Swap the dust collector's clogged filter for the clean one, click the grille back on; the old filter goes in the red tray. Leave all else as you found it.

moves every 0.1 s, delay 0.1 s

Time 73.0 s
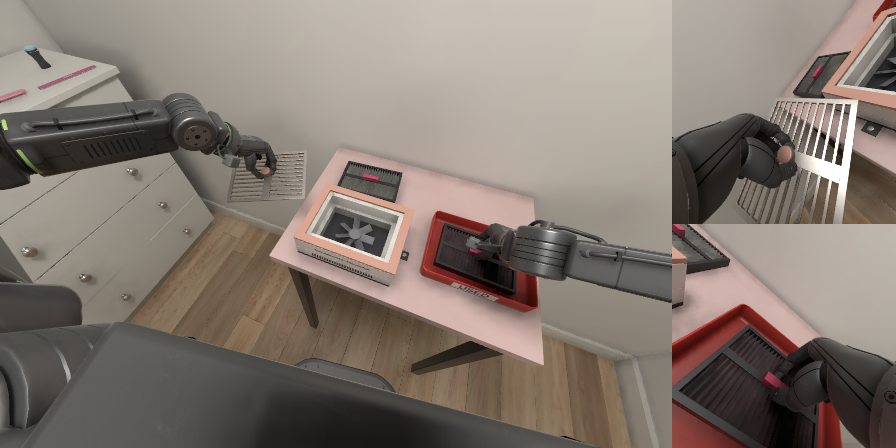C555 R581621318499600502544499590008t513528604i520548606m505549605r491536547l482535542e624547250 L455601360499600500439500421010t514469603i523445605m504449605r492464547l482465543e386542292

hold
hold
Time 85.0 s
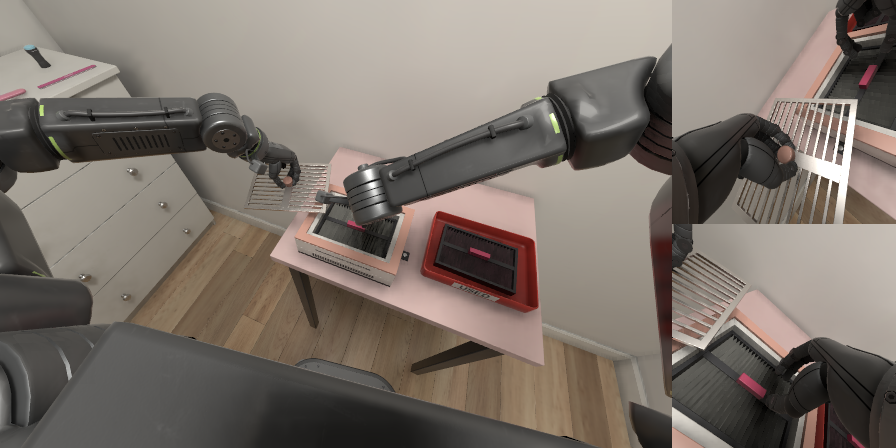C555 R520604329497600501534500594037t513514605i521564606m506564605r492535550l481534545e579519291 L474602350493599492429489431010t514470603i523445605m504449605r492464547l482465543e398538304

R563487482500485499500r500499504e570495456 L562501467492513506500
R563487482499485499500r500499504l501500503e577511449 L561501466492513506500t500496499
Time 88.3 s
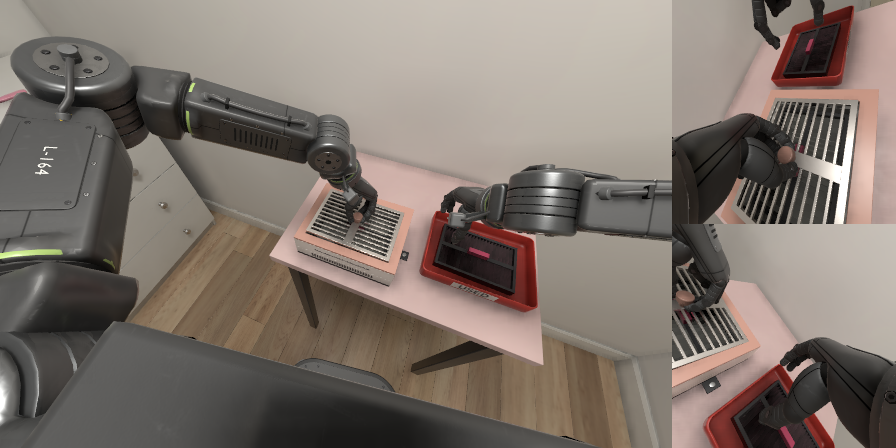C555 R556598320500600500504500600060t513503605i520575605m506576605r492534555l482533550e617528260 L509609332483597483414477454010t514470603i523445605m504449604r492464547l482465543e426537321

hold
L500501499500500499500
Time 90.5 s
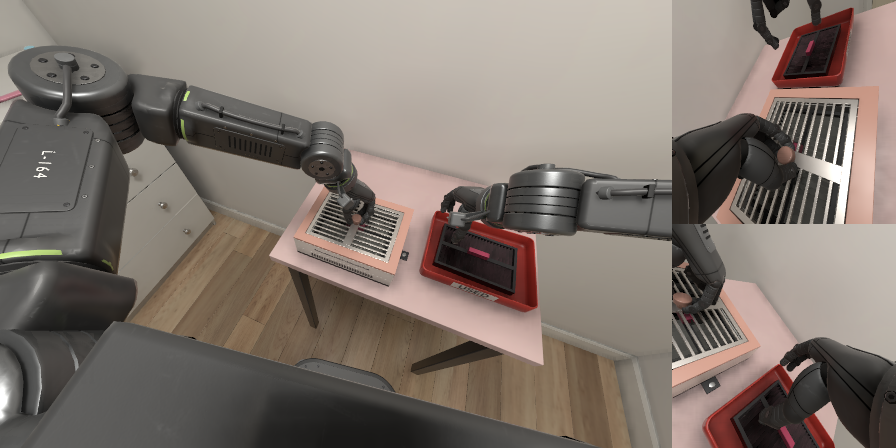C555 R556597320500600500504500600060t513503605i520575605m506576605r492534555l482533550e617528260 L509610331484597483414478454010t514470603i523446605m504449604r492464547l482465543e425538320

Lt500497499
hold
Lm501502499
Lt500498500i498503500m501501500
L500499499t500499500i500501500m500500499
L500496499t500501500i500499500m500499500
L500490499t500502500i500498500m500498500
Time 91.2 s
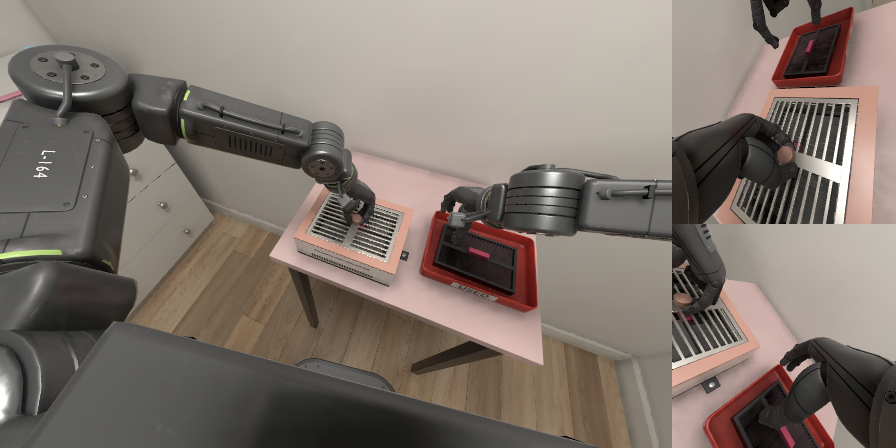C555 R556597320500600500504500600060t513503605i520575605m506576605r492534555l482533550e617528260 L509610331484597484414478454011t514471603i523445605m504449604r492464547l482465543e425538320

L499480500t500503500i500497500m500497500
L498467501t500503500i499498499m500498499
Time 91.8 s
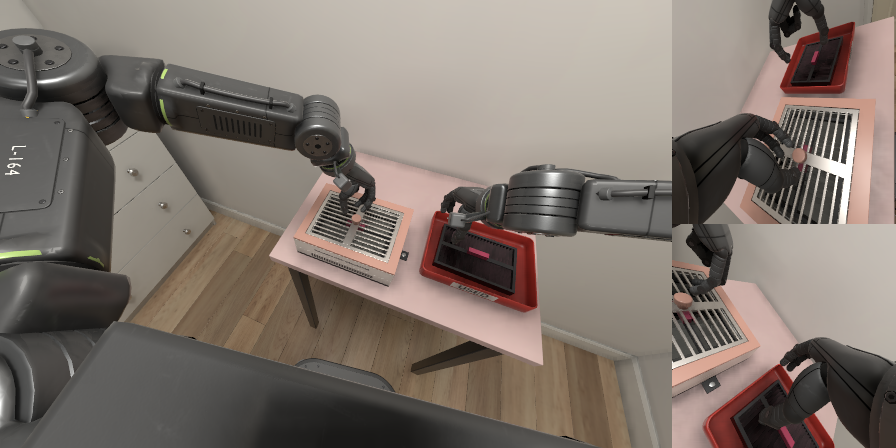C555 R556597320500600500504500600060t513503605i520575605m506576605r492534555l482533550e617528260 L505597334484597484414478454037t513483604i522433605m504435605r492465549l482466545e419532317

L466479517t500508500
L472485513i499499501l500500501
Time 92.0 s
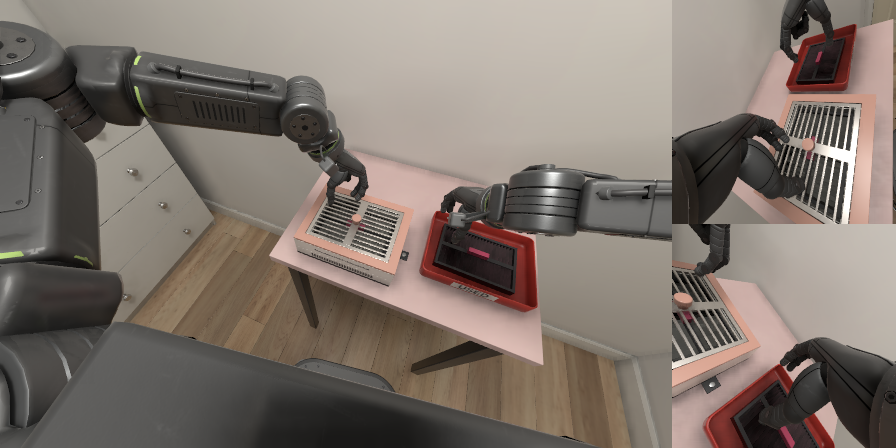C555 R556597320500600500504500600060t513503605i520575605m506576605r492534555l482533550e617528260 L498592337484597484414478454053t512493605i521427605m505428605r492466553l482466548e414531314

L481491508r500501502l501501502
L490495504
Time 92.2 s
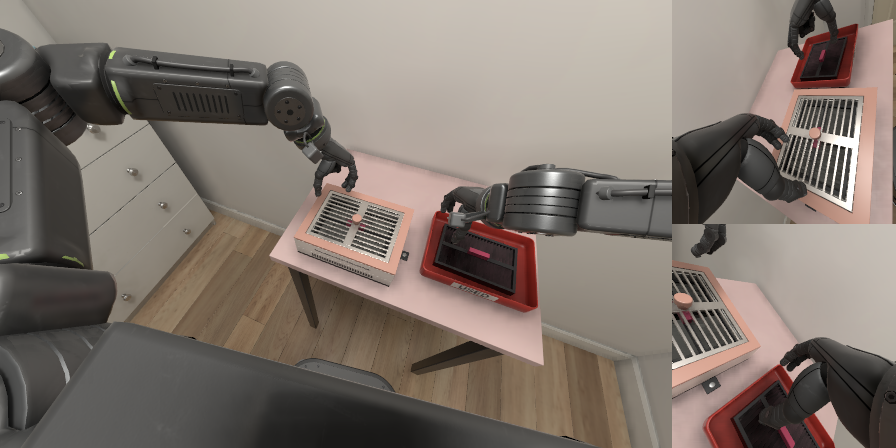C555 R556597320500600500504500600060t513503605i520575605m506576605r492534555l482533550e617528260 L495590339484597484414478454055t513494604i520426606m505427605r492466554l482466548e411532313

Ll500500501
L499499500l500500501
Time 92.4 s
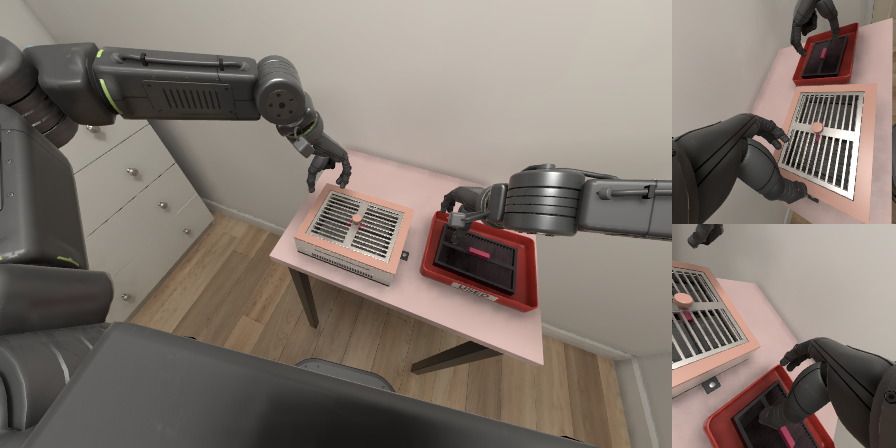C555 R556597320500600500504500600060t513503605i520575605m506576605r492534555l482533550e617528260 L494590340484597484414478454055t513494604i520426606m505427605r492467555l482467549e410532312

hold
hold
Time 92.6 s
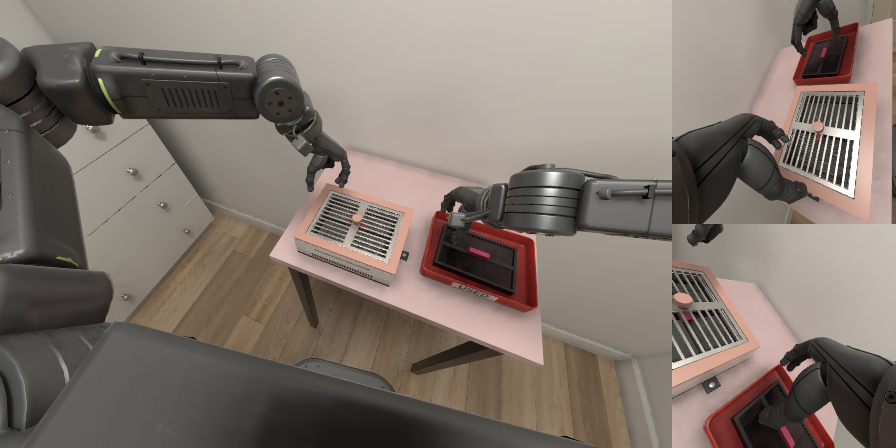C555 R556597320500600500504500600060t513503605i520575605m506576605r492534555l482533550e617528260 L494590340484597484414478454055t513494604i520427606m505427605r492467555l482467550e410532312

hold
hold
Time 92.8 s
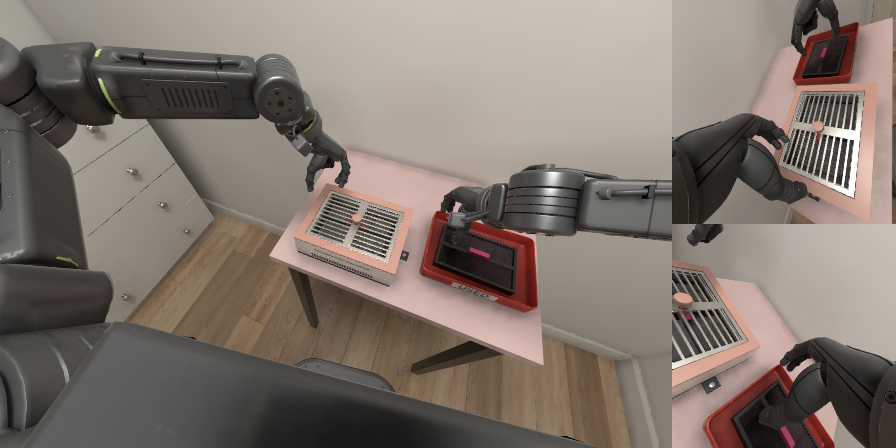C555 R556597320500600500504500600060t513503605i520575605m506576605r492534555l482533550e617528260 L493590340484597484414478454055t513494604i520427606m505427605r492467555l482467550e410532312

hold
hold
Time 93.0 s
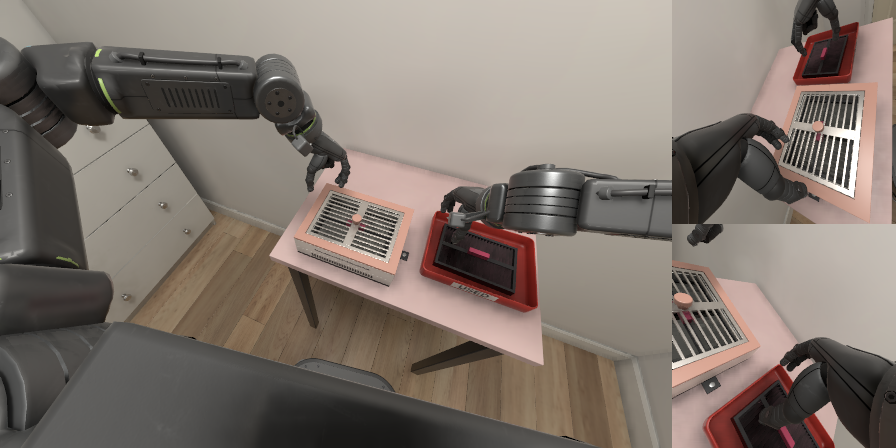C555 R556597320500600500504500600060t513503605i520575605m506576605r492534555l482533550e617528260 L493590340484597484414478454055t513494604i520427606m505427605r492467555l482467550e410532312

hold
hold
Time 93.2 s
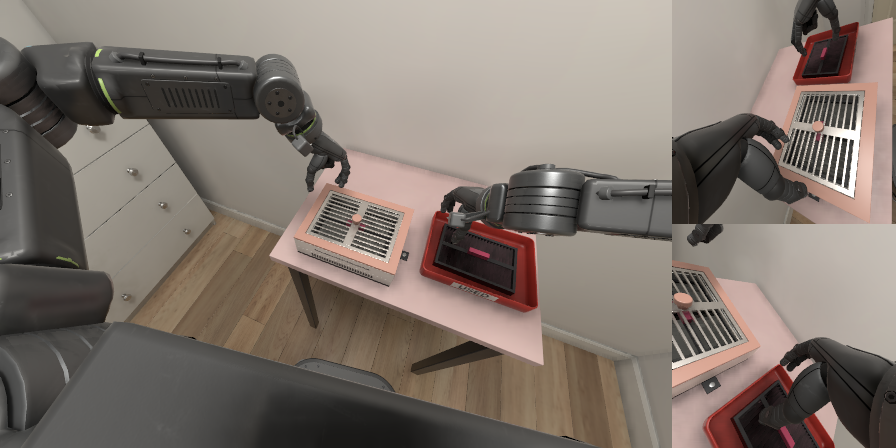C555 R556597320500600500504500600060t513503605i520575605m506576605r492534555l482533550e617528260 L493590340484597484414478454055t513494604i520427606m505427605r492467555l482467550e410532312

done
